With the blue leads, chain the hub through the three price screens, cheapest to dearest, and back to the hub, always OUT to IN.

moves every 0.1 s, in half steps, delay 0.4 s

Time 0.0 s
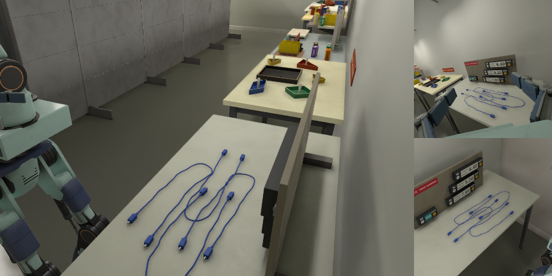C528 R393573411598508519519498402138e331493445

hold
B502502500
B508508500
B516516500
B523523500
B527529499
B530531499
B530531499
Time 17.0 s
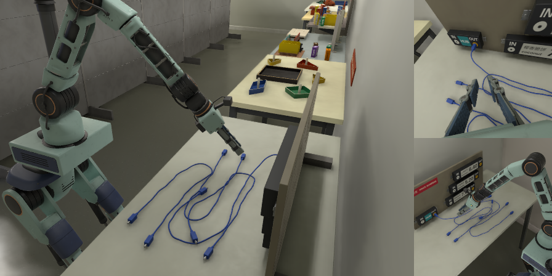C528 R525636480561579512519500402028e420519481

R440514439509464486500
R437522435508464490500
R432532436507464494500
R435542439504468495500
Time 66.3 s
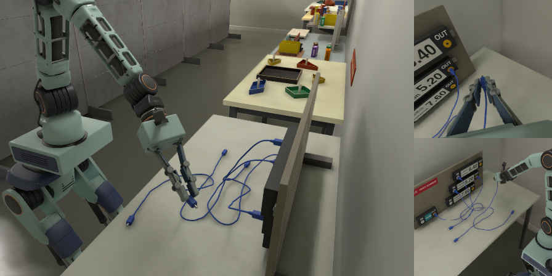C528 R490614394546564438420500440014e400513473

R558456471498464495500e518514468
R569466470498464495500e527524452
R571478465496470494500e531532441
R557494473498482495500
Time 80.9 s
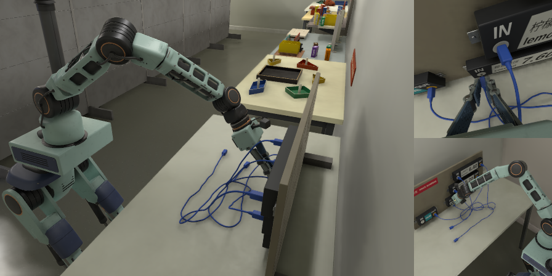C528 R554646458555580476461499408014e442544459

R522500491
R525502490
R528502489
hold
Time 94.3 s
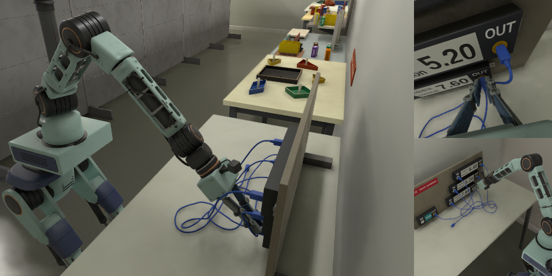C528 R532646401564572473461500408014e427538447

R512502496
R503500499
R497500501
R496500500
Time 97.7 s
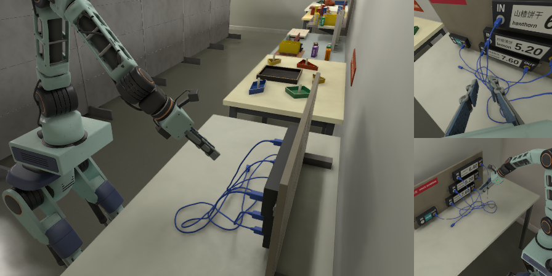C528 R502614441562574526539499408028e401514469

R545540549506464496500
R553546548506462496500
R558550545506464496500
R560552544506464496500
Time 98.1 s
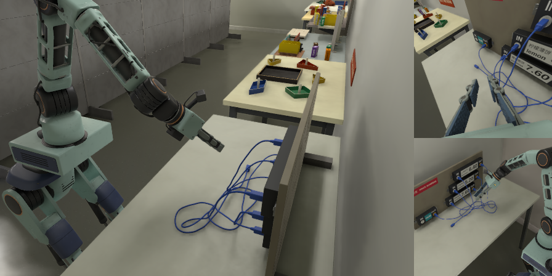C528 R506618455556570545563500422028e407518463

R563560543506464496500
R562570539506466496500
R557578530505472498500
R546578520503478497500
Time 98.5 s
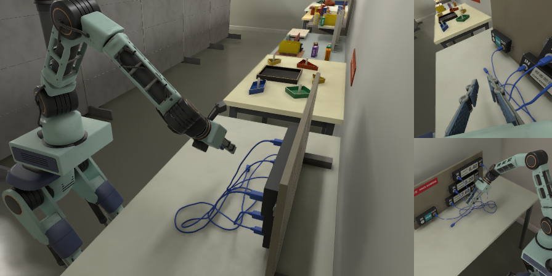C528 R518628466542566562582501443028e423531453

R529562507503488497500
R517540500
R507516498
hold
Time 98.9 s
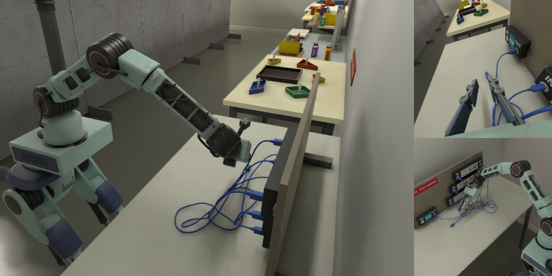C528 R531643474525562574594502467028e442554448

hold
hold
hold
hold
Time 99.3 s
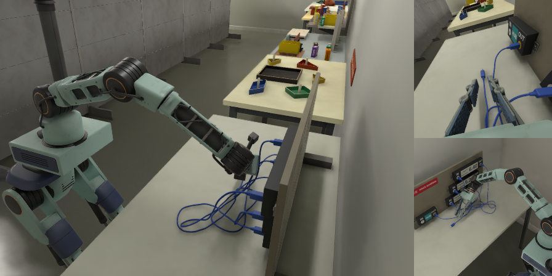C528 R535652475521561576596501472028e448566447

hold
R503506514
R506512530500504500500
R509518544500506500500
R511520549498508499500
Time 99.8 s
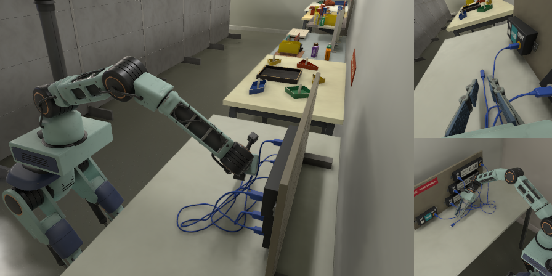C528 R535652475522561576596501472028e448565447

R512526547
R507528537
R505526521
R504518512
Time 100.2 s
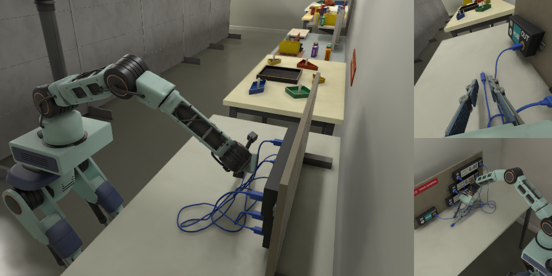C528 R537655482525561575595501468028e449564449

R503510503
hold
hold
R498500499500500500486
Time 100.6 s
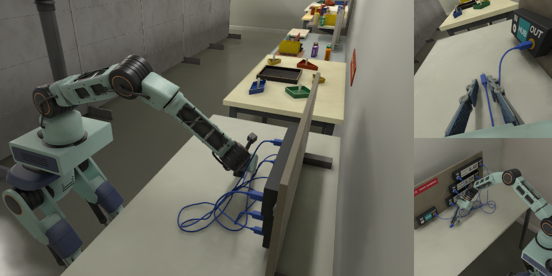C528 R538661489526562574594500467028e451565451

hold
hold
hold
hold
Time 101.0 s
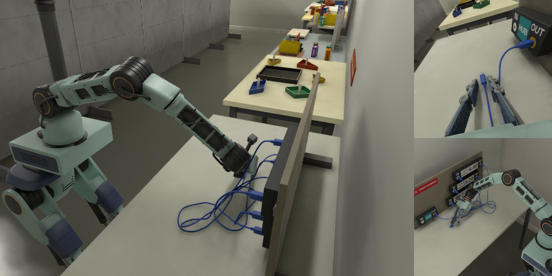C528 R538662489526562574594500467028e451566452

R500504500
R500508500
hold
hold
R500508500499500502493
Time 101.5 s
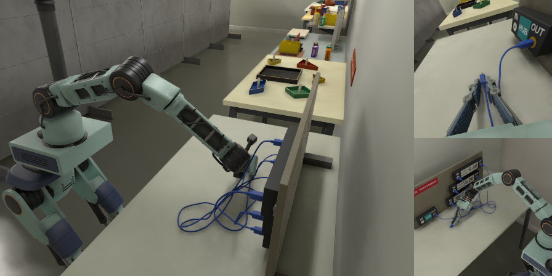C528 R538662489526562574594500467015e451566451

R500508500499500502493
R500508500500500500493
hold
hold
hold
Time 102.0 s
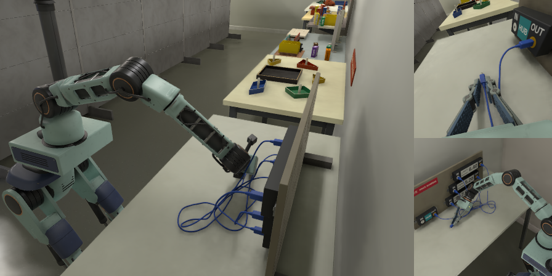C528 R538662489526561575594501467015e451567451

hold
hold
R500504500497500501514
R500500500
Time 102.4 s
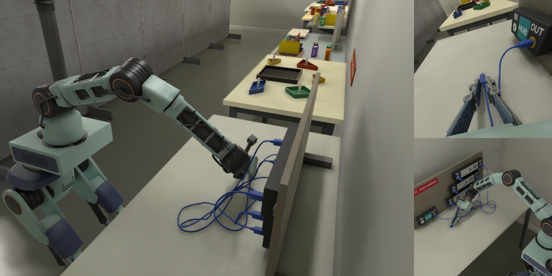C528 R538662489526561575594500467014e451567451

R501496503
hold
R500500500
hold
hold
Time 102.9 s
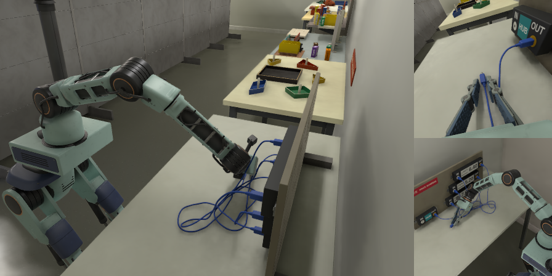C528 R538662489525561575594501467026e451567451

hold
R502500505
R503500508
R505500510500498500500
R505500510
hold
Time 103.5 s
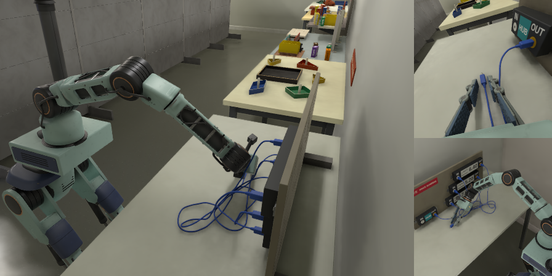C528 R538662489526562575594501467028e451566452

R501500503498500499500
R500500500498500499486
hold
hold
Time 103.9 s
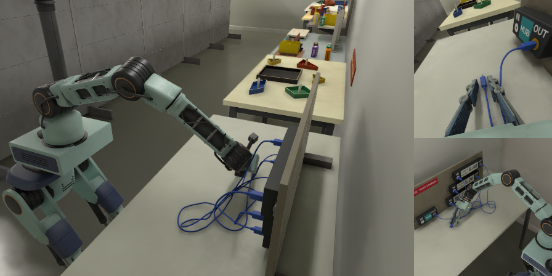C528 R539662491525562575595501468028e452567453

hold
hold
R500504500
R500508500
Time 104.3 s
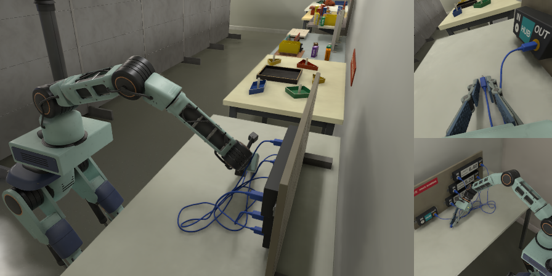C528 R539662491525562574595500468015e452566453

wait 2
R500510500499500502493
R500510500499500502493
R500510500500500500493
hold
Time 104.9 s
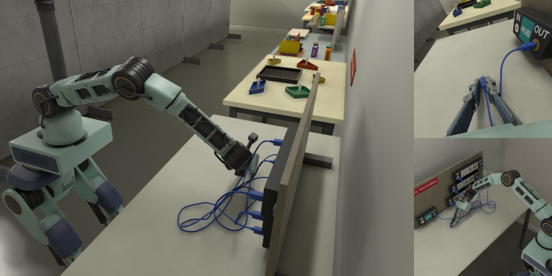C528 R539662491525562574595500468015e452567453

hold
hold
hold
hold
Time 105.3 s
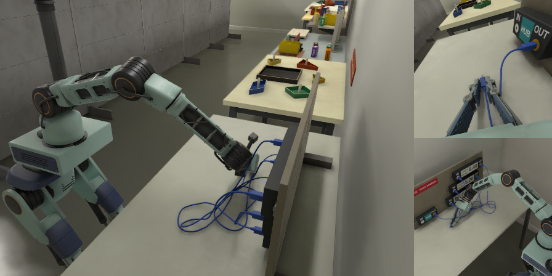C528 R539662491525561575595500468014e452567453

R501486503495504502500
R503464508492508503500
R504442512490520505500
R502440511490530505500
R499442513490536505500
R501448513492538505500
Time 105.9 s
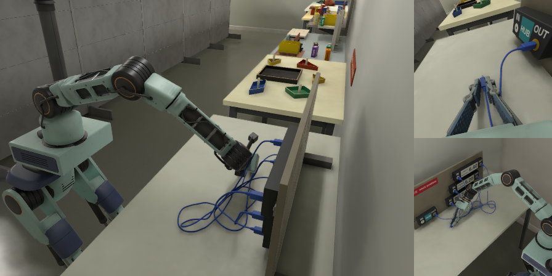C528 R540661491526563574594500467014e451565453

R504454517493538506500
R507462520493536506500
R513474526496538505500
R520482533497538501500
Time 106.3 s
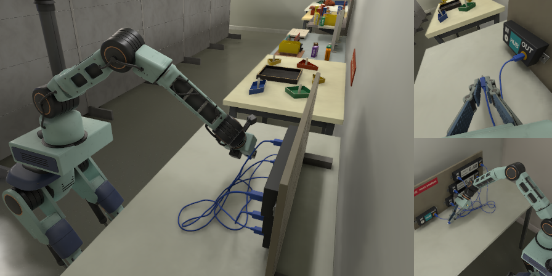C528 R540648494538569562586500448014e444547460

R523490534500538500500
R525494535500540500500
R526500538500540500500
R526500538501538498500
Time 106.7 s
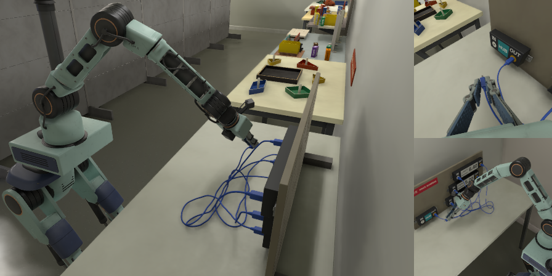C528 R542640498551573546567500426014e437534470

R528500534500538496500
R528500534500538496500
R530502535501538496500
R534502534500540496500
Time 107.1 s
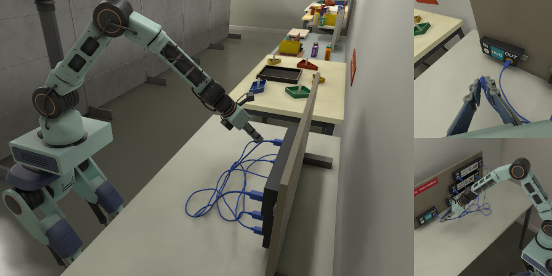C528 R548638506562573529542500409014e437531479

R537504533500540494500
R539508532498540493500
R544512525499538491500
R547516522499536491500
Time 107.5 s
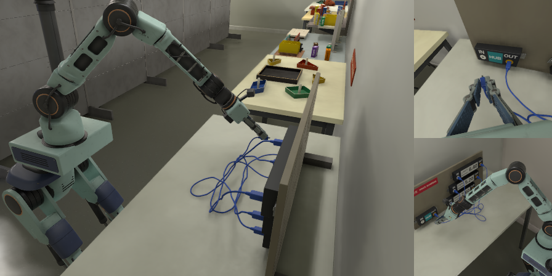C528 R554638513570571510515499401014e440533489

R549520512497536490500
R548524503497532490500
R540524496497520490500
R530520490497510492500
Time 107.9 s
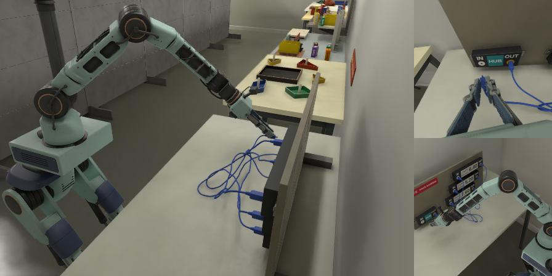C528 R562640520573567488485499401014e447540500

R515510493
hold
R502498501
hold
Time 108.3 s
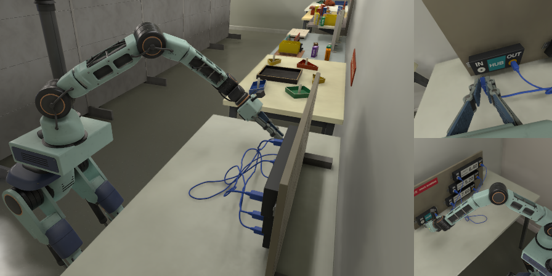C528 R572645521572562470463498407014e455554509

hold
hold
hold
hold
